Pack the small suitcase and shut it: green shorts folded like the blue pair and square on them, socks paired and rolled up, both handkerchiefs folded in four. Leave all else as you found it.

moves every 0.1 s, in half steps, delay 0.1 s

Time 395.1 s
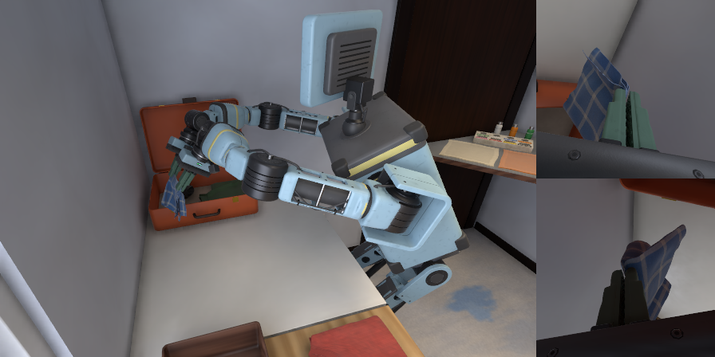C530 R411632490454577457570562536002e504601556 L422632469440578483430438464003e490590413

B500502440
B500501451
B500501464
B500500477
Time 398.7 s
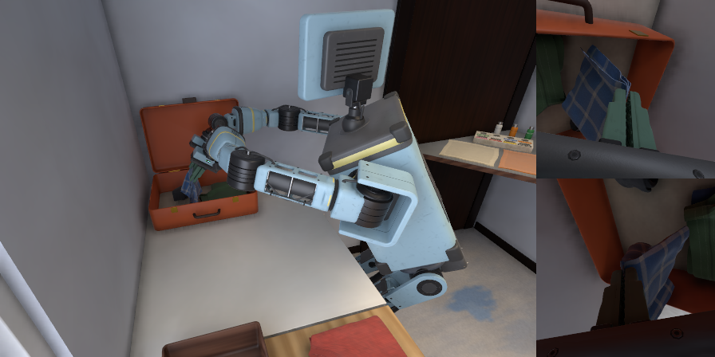C530 R414652526446577468576562519002e518612566 L420652503438578497424438480003e480602433

R511548509 L512548505
R531536513 L532536509
R547522517 L548524513
R556518519501500498500 L557518514499500498500
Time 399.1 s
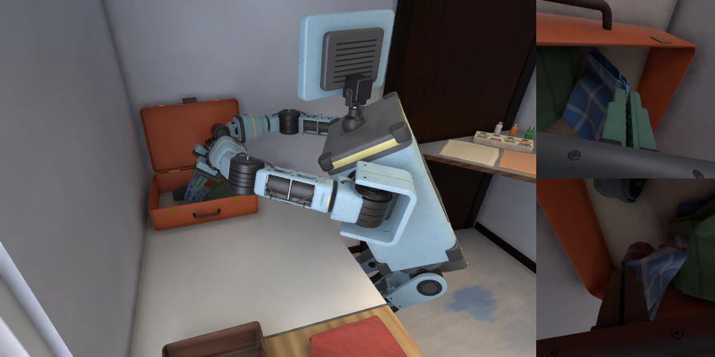C530 R418660528446577468576562519002e522615573 L424661505437578497424438480003e480605433

R558520518503500495500 L558518512500500494500
R558520518503502495500e533492546 L556520512500500494500e502498506
R553518517503502495500e531490541 L553518511500500494500
R545514516503500495500 L547514511
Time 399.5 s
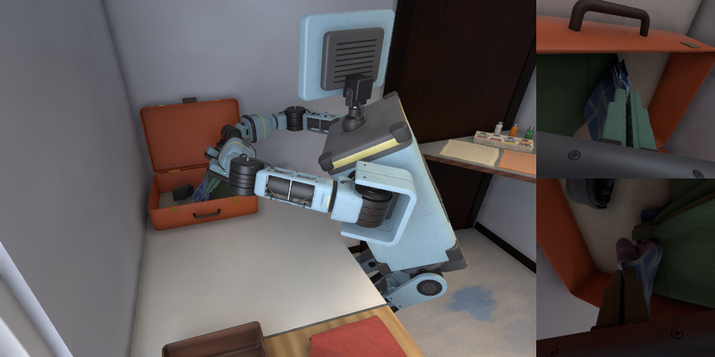C530 R430664531448579469578559520002e529614583 L436665508440580498422441480003e480605434

R535512512 L533512507501498496500
R517504509 L518506503
R506502505
hold
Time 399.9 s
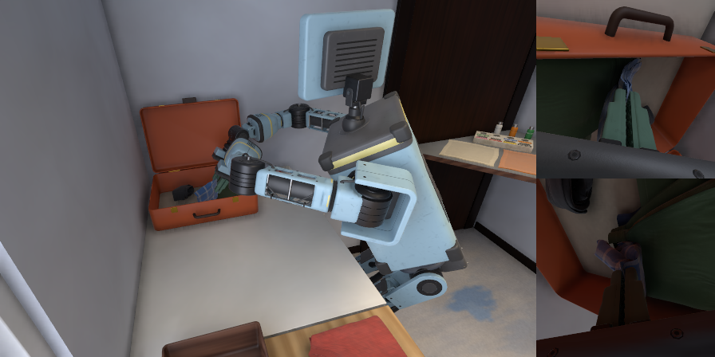C530 R436666532449580469579558520002e531615586 L442667509442581498421443479003e481606435

hold
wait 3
R508504506501500498500 L509506501499500498500
R520512511501500496500 L520512504
R529518514503502495500 L532518509501500496500
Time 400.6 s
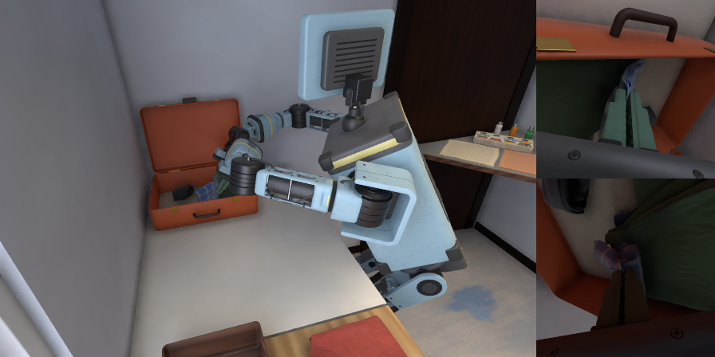C530 R438668533451581469580556521002e532615587 L444668510442582498420443479003e481607435

R536522516503502495500 L537522512500500494500
R538522516502500493500 L539524511500500492500
R539524517503500491500 L539524511501500491500
R541524517505500488500 L541522512503500489500
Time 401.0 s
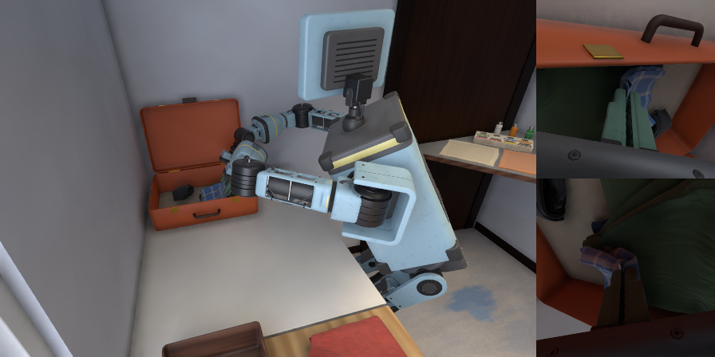C530 R446672536455584470583552521002e537616591 L452673512447585499417448479003e481610437

R541522517505502488500e515494514 L541522512502500487500e503508510
R534516515503502489500e512492511 L535516510502500487500
R526512511503500489500 L525512507501500489500
R513504509 L513506502
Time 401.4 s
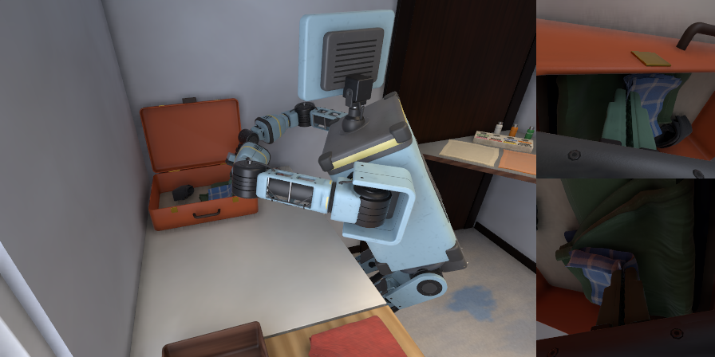C530 R453676538462588472587545522002e539615593 L459677515454589501413455478003e481611439

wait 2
R501500502
hold
R501500502500500500520 L499500498500500500519
hold
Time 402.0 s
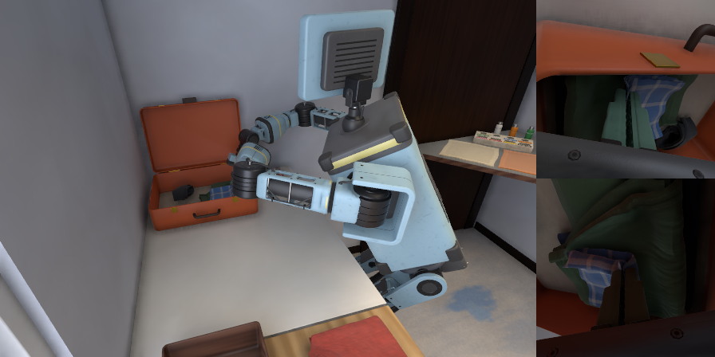C530 R454677538463588472587544522004e539615594 L460677515455589501413456478003e481611439

R500498500
hold
hold
hold
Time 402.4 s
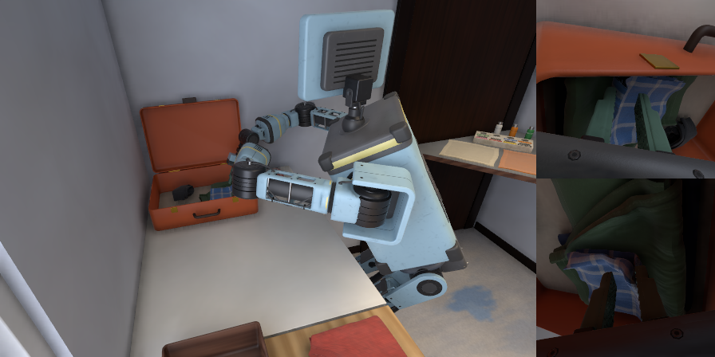C530 R454676539463588472587544522022e539615594 L460677515455589501413456478022e481611439

R502498501 L502498501
R509490508 L511490501
R517480514 L520478502
R518462511502500499500 L521462500501500498500
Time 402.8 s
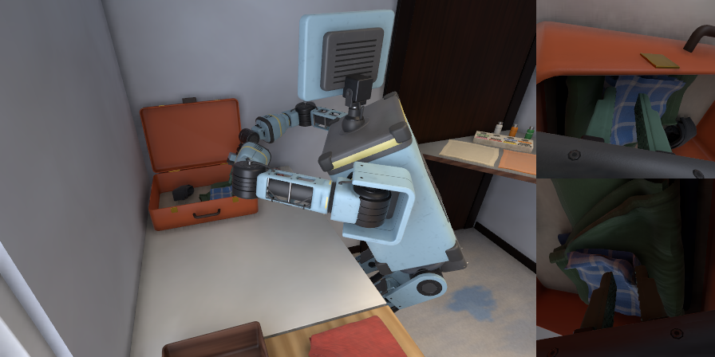C530 R455675540463588472587544522022e541614595 L461676515455589501413456478022e482610439

R512448505501500498500 L517448495501500496500
R506440494502500493500 L509442483502500493500
R502444485503500489500e485466486 L505444475503500489500
R499444477503500489500e478462477 L501444470503500489500e491466463
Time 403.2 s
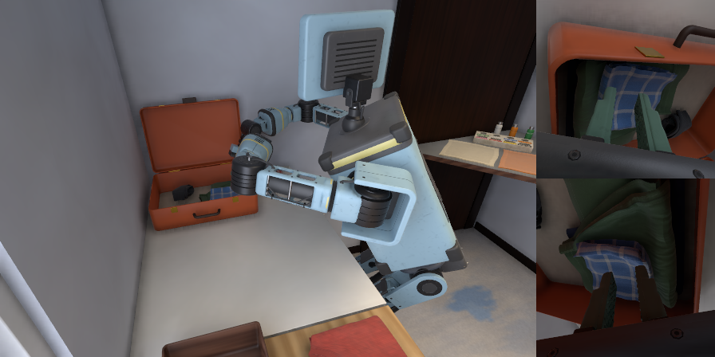C530 R457664540465590473588541523022e541608595 L464664513458591502411460477022e480605434

R499448475503500489500e478468477 L501448468501500491500
R499446475501500491500e478470477 L500446466501500491500
R499452475501500491500e478474477 L500452466501500491500
R498458480e485478477 L498458473502500493500
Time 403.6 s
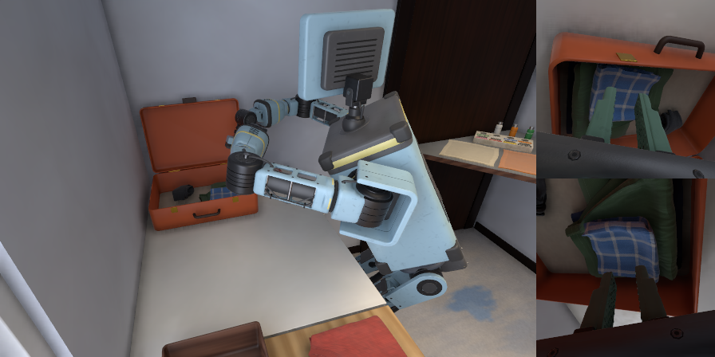C530 R457653535472593475591533523022e536602590 L464653506465594504409467477022e479598426

R497470484501500496500e487482483 L499470482
R498486494 L501486489
hold
R500504500
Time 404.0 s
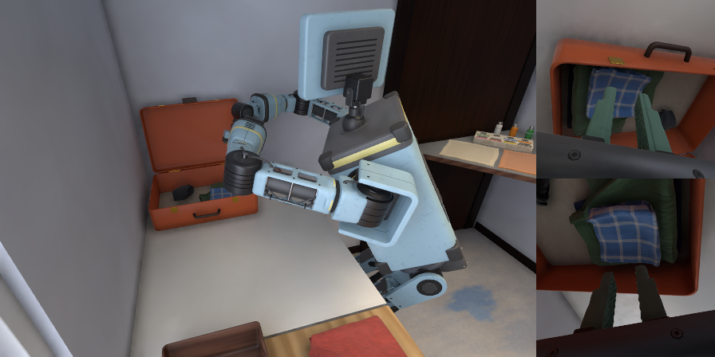C530 R456647532475594476592531523022e535599588 L464647502467594505408469477022e479596423

hold
hold
hold
B498499500
B490495500
